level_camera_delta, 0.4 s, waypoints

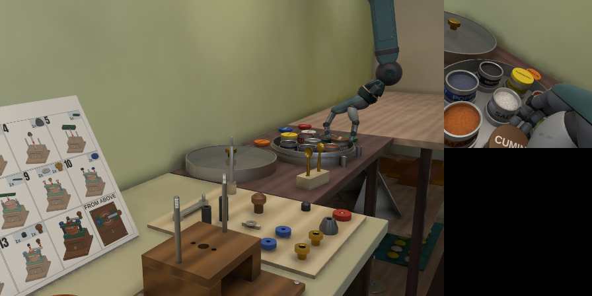R 362 329 1355, -14 97 -22, -82 0 57, 49, tips 15 13 124, 24 78 125, 6 78 125. Base. Camera 1250, 0 26 97, 100 1 0

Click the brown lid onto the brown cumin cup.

R502495504501501501514t500495499i500507500m501507500 B500500500
